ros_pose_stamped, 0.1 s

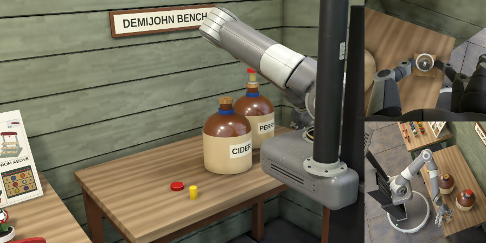R 443 -338 75, 24 -56 -79, -92 -40 0, 47, tips 0 -37 176, 30 124 157, 0 34 178, -30 125 157. Camera -585 755 612, 85 -42 -30, -46 -89 -6
pose: {position: {x: 0.4428, y: -0.3376, z: 0.0748}, orientation: {x: 0.792, y: -0.520, z: 0.268, w: 0.176}}
gripper: {position: 0.0467}
thumb: {thumb_x: 0.0000, thumb_y: -0.0365, thumb_z: 0.1762}
index: {index_x: 0.0303, index_y: 0.1244, index_z: 0.1571}
middle: {middle_x: 0.0000, middle_y: 0.0335, middle_z: 0.1781}
ring: {ring_x: -0.0303, ring_y: 0.1246, ring_z: 0.1569}

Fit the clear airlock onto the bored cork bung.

pose: {position: {x: 0.4428, y: -0.3376, z: 0.0747}, orientation: {x: 0.792, y: -0.520, z: 0.268, w: 0.176}}
gripper: {position: 0.0369}
thumb: {thumb_x: 0.0000, thumb_y: -0.0305, thumb_z: 0.1762}
index: {index_x: 0.0303, index_y: 0.1245, index_z: 0.1570}
middle: {middle_x: 0.0000, middle_y: 0.0285, middle_z: 0.1781}
ring: {ring_x: -0.0303, ring_y: 0.1249, ring_z: 0.1569}
